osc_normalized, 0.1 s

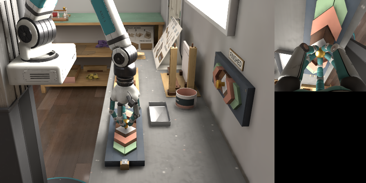R 404 -183 67, 0 0 -100, -76 64 0, 25, tips 0 -20 147, 19 -6 147, 12 17 147, -12 17 147, -20 -6 147. Base. Camera 437 -1163 622, 1 91 -41, 100 -1 0

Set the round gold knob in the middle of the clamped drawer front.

[-0.004, 0.000, -0.005, 0.000, 0.000, 0.000, 0.87, 0.000, 0.000, 0.000, 0.000, 0.000, 0.000, 0.000, 0.000, 0.000, 0.000, 0.000, 0.000, 0.000, 0.000, 0.000, 0.000, 0.000, 0.000]
